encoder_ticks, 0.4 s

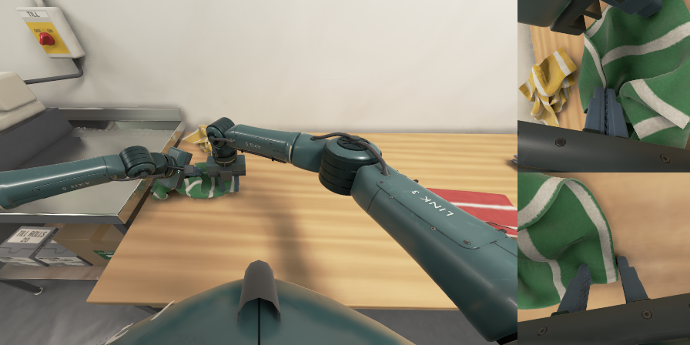R joints 82 -11 -93 49 -95 83 55, 514 97 834, 0 1 -100, 9 -100 -1, 35. L joints 78 59 -96 105 -122 35 -58, 562 209 864, 62 -35 -70, -62 34 -71, 2. Torso joints 346. Base. Head 0 43. Camera 112 0 1279, 73 0 -68, 0 -100 0
2977,1928,994,2600,968,2995,2670,35,2941,2718,957,3241,656,2443,1388,2,346,0,0,2048,2049,2538

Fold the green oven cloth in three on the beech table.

2974,1917,990,2585,966,2995,2667,28,2941,2717,957,3240,657,2443,1387,0,346,0,0,2048,2049,2538
